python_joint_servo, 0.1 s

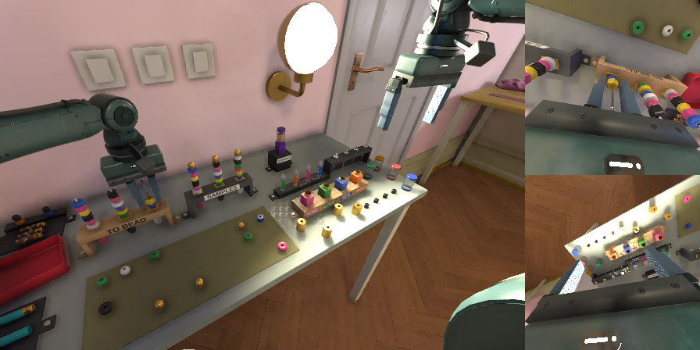R joints -23 126 27 82 -57 94 -171, 439 -445 1032, 0 0 -100, 0 100 0, 110. L joints 100 21 -103 69 102 -85 62, 562 117 857, 0 0 -100, -26 97 0, 27. Torso joints 265. Base. Camera 113 -26 1208, 77 -24 -59, -30 -96 0
right.servo_j([-0.404, 2.204, 0.474, 1.427, -0.999, 1.637, -2.989])
right.gripper.move(0.110)
left.servo_j([1.746, 0.368, -1.794, 1.211, 1.783, -1.477, 1.077])
left.gripper.move(0.027)
torso.move(0.265)
base.move(0.000, 0.000, 0.000)

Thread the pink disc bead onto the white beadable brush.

right.servo_j([-0.403, 2.204, 0.474, 1.428, -0.999, 1.638, -2.988])
left.servo_j([1.752, 0.381, -1.793, 1.252, 1.781, -1.476, 1.104])
left.gripper.move(0.032)
